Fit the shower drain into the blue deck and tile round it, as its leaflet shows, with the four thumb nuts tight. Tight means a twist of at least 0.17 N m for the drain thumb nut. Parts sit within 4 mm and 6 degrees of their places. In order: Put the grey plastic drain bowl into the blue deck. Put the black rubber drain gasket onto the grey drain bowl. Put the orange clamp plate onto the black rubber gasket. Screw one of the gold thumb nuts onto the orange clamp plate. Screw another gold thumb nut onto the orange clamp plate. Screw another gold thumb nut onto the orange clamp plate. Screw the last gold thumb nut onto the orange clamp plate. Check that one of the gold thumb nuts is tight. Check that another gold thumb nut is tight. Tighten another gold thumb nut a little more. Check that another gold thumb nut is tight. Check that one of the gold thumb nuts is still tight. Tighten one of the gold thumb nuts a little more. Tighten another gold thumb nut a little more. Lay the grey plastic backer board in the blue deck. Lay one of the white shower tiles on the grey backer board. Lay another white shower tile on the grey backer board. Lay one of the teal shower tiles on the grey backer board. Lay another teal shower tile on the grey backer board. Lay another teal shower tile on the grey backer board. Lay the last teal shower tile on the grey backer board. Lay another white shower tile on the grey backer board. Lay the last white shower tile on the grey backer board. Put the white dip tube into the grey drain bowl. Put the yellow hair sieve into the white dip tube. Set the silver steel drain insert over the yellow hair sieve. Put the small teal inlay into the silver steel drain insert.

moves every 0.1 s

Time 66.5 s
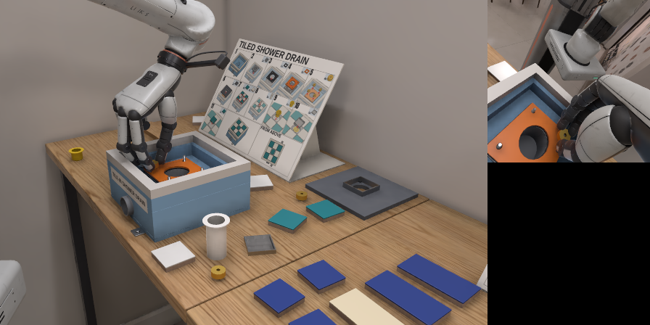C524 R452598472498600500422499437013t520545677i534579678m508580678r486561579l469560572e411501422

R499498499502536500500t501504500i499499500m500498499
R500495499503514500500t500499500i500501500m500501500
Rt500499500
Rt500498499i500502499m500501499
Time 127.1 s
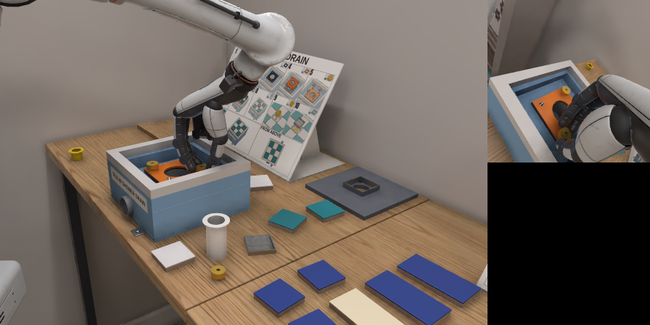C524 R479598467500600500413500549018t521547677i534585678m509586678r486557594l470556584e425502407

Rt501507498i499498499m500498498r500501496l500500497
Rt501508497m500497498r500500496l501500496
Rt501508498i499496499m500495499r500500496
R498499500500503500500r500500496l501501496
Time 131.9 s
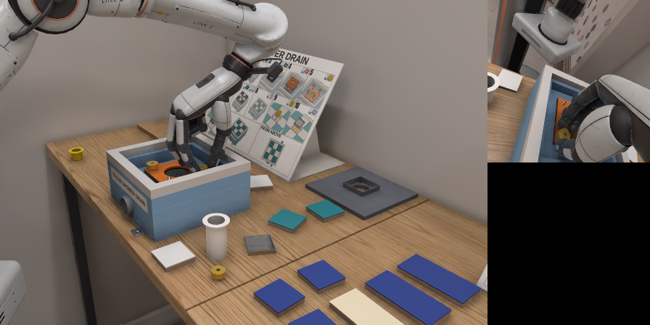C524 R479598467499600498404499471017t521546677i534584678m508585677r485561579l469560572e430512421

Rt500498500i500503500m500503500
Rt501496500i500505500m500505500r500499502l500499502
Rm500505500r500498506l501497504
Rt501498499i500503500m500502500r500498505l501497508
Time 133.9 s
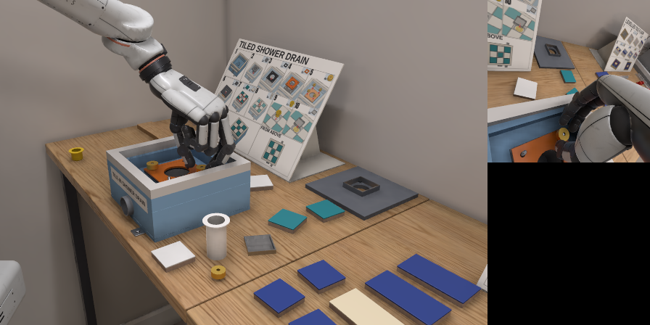C524 R479597467498600498599502486026t522543676i534590678m509591678r486557594l470556584e389487395

R499498499502464499500m500501500
R499498499502475499500m499498499
R499499500502480499500m499497499
R499500499502481500500
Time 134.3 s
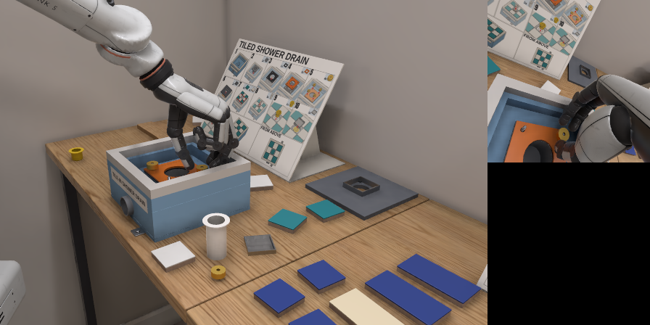C524 R478597467499600499596501529026t522543676i534590678m509591678r486557594l470556585e384485387

R500499499501481500500m500499500
R500499499501482500500
R500499499501483500500
R501500499501484500500
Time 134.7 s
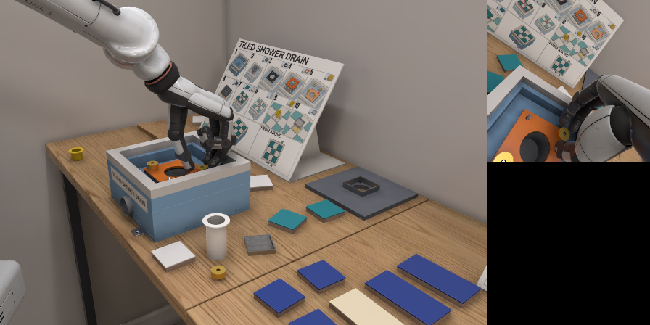C524 R478597467499600499585502552025t522543676i534590678m509589678r486557594l470556585e383485386

R501500500501485500500
R500500500501485500500
R501500500501485500500m501504501
R501500501500484501500
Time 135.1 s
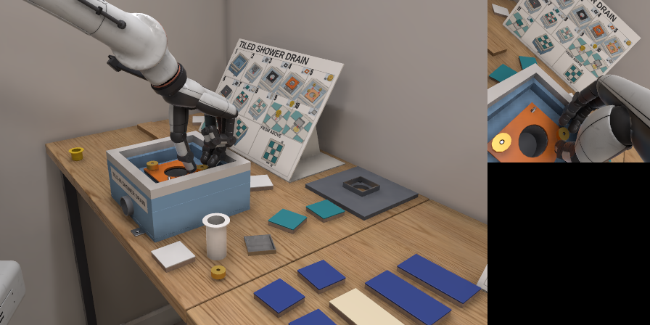C524 R479597467500600499569501573024t522543676i534590678m509587677r486557594l470556585e384485386

R500500501500484501500m501505501
R500501500501481501500m501506501
R500501500501479501500m500507502
R501500501501477501500
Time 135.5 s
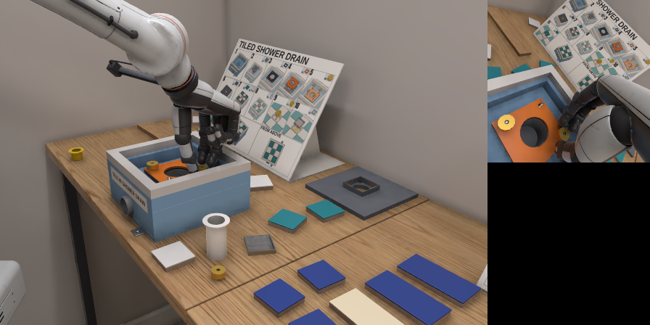C524 R478597467500600499549501587025t522543676i534590678m509589677r486557594l470556585e388486388

R501500501500477501500
R501501500500476502500
R500501500500469502500
R500500500500462501500m500499500
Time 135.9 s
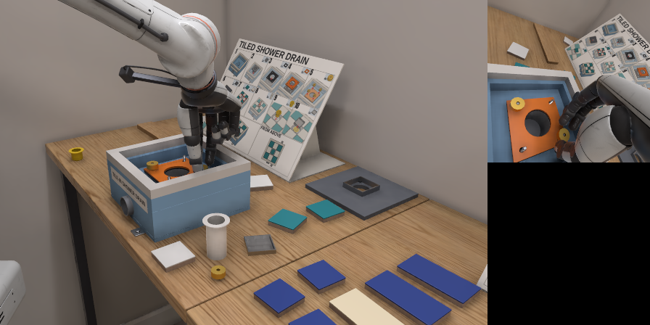C524 R479597467500600500507500600028t522543676i534590678m509594679r486557594l470556585e398488392

R500500500500456501500m500497499
R500500499500451502500
R501502499499448502500m500498499
R501504499499447502500m500499500
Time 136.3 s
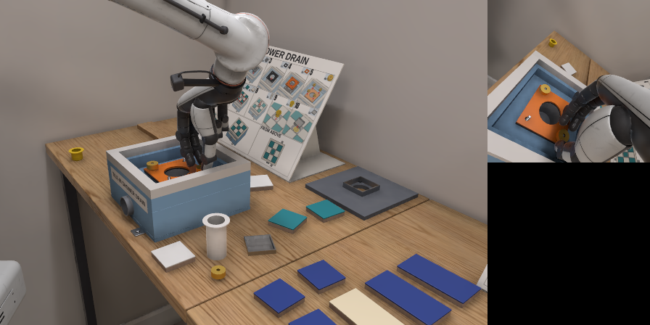C524 R479597467501600501440500580026t522543676i534590678m509591678r486557594l470556585e415495400

R501506499498456503500t500503500i500496500m500495500
R500505500498477503500
R500503500t500503500i500495500m500495500
R499501499t500503500i500495500m500495500
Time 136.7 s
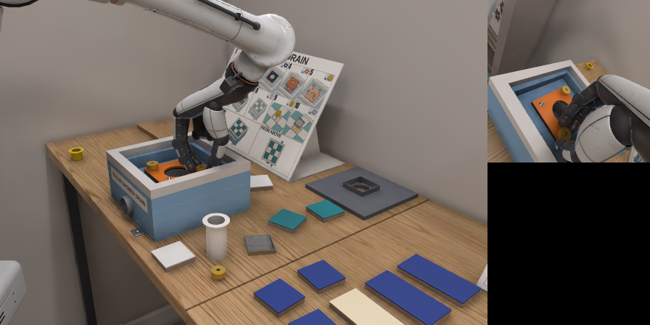C524 R479599467499600500413499549020t522546676i534586678m509586678r486557594l470556585e425502408

Rt500501500i499500500m500499500
Rt500507498i499497499m500496498r500500497l500500498
Rt501514496i498495498m499494497r500500496l501500496
R499500499500508500500t502517494i499493497m499492496r500500496
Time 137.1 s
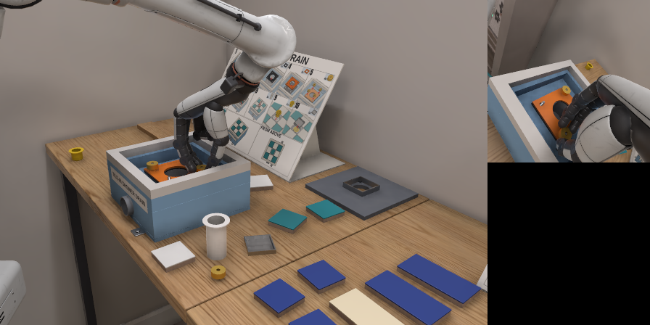C524 R479599467499600500413499549016t521547676i533584678m509585678r486557592l470556583e425503408

R498500499500527499500t502517495i499492497m499491496r500500496l501501496
R498500499500544499500r500500496l501501496
R498499499500552499500m500492497r500501496
R498499499501553499500r500501496l500501497
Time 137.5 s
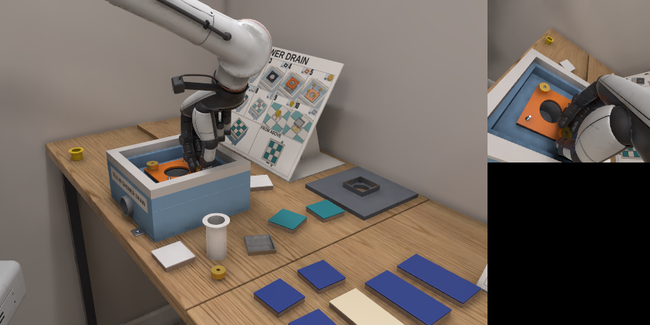C524 R479599467498600498462501592014t522548676i534583677m508584677r486557586l470557577e415494400

R498499499501550498500t501516495r500501496l500501497
R498499499501546498500
R498499499501539498500r500501496l500501497
R498499499500531498500
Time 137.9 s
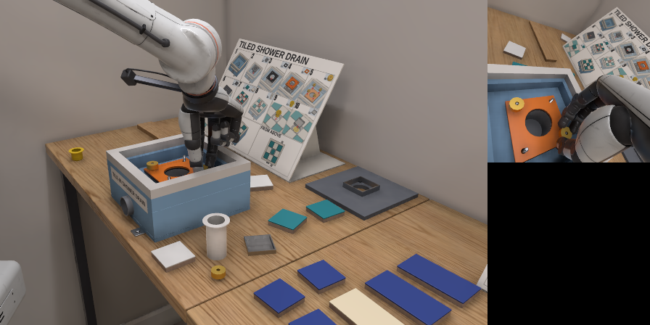C524 R479599467497600500524501597014t522549676i534583677m509585677r486558582l469558574e397487391

R498500500500527498500
R499500499500526498500r499502498l500501499
R500500499499523499500
R500501500498520500500
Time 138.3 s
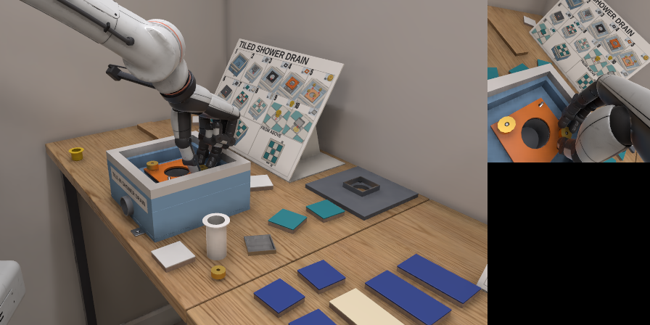C524 R478599467501600501556499583014t520549675i534583677m510586679r486560580l469560572e388486387

R501501500498517501500
R501501500499517502500
R501501500499517503500
R501501500498517503500
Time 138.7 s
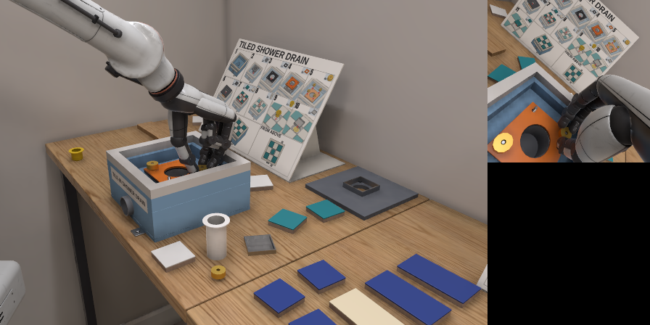C524 R478599467501600501574498568014t521549675i534583677m509585679r486560580l469560572e384485386

R501501500498516503500
R500501500498516503500
R500501500499517503500
R500500500499517502500
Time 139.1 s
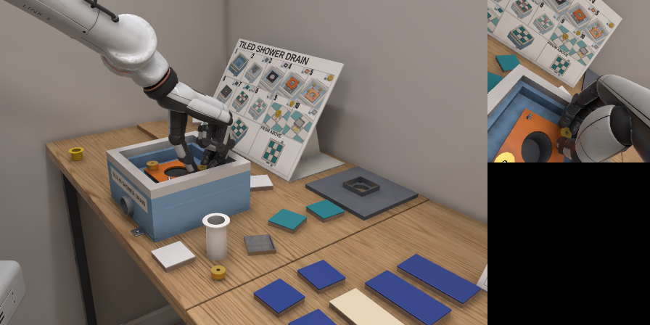C524 R478599467500600501588500548014t522549676i534583677m509585678r486560580l469560572e383485386

R500500500498517501500t501514496i498493498m500490496r500502499
R499500500498517501500
R499500500499517501500
R499500500500517500500
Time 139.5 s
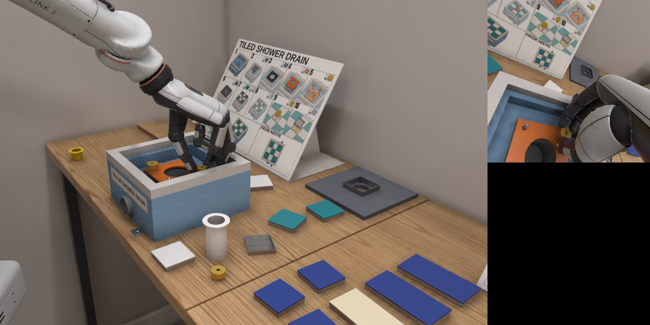C524 R479599467499600500597501524014t522549676i534583677m509585678r486561579l469560572e385485388

R499500500500526500500
R499500500499537501500
R500500500499543501500
R500500500499546500500
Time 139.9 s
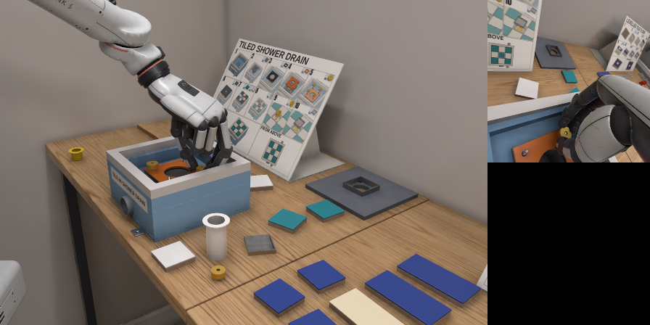C524 R479599468500600501595501469014t523549676i534583677m509584678r486561579l469560572e390487396

R500500500498548500500
R500501499499552501500
R500502498500555502500
R500502498501555503500
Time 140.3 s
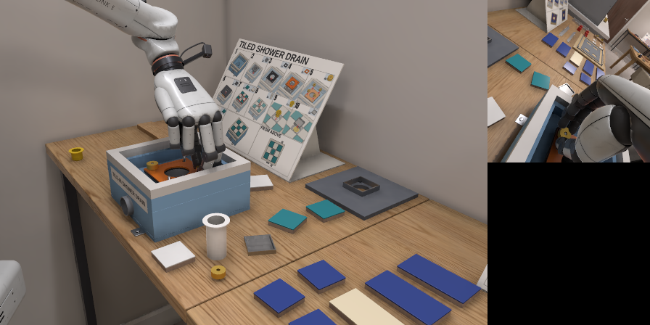C524 R479599468502600499546498411014t522548676i534583677m509584678r486561579l469560572e401494415

R500501498502554503500
R500501498501554502500
R499500498501548502500t501511497i499497499m499494497
R499498499501527502500t501503499i499500500m500499499
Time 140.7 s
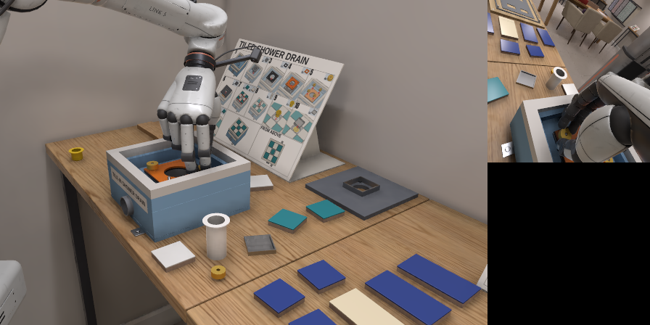C524 R480599468501600499476499403015t519547676i533582677m509585678r486561579l469560572e416506426

R498496499501509502500t502500500i500502500m500501500
Rt503499500i500502500
Rt502499500i500502500m500501500
Rt501499500i500502500m500502500
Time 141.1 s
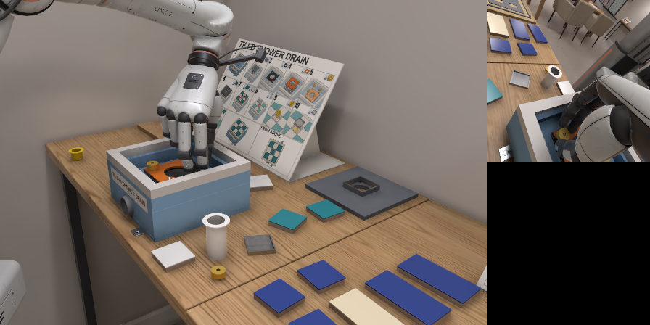C524 R479598468499600499473499404020t521545676i533586678m509586678r486561579l469560572e417507426

Rt501497500i500503500m500503500
Rm500503500
R499496499501499500500t500497500i500503500m500504500r500499502l500499502
R499487499502498500500t500493500i500508501m500509500l500500504
R499479498504494499500i500509501r500497508l500498505
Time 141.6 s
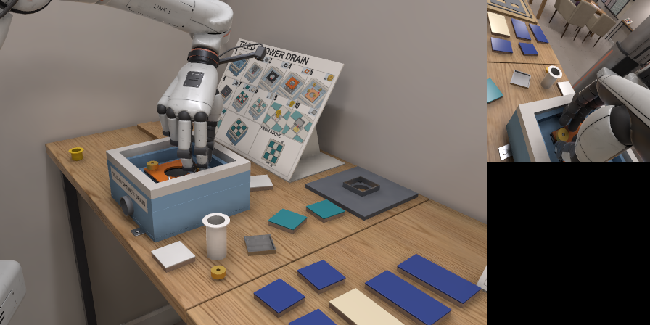C524 R479596468499600501474500403029t521541676i533590678m509592678r486561581l468559574e417506425

R499475494508485498500t500495500i500507500r500498505l501497508
R500475488512478498500r500498509
R502475479511475499500r500499507l501500504
R504481473507473499500r500499506l501500502
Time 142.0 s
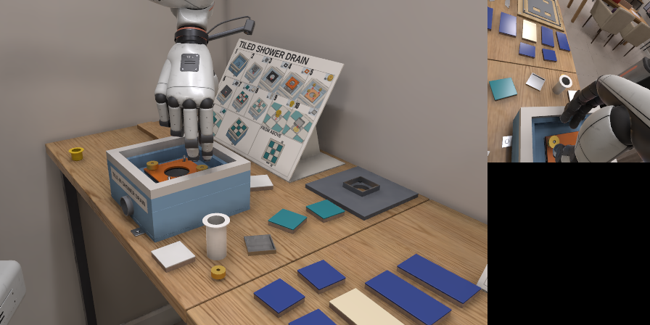C524 R480586464498599515504515401040t521536676i533597678m509597678r486558590l469556582e406495412

R505491468502472499500l501500502
R505500465498472499500r500500502
R505505465496471499500l500499502
R505508465496470498500
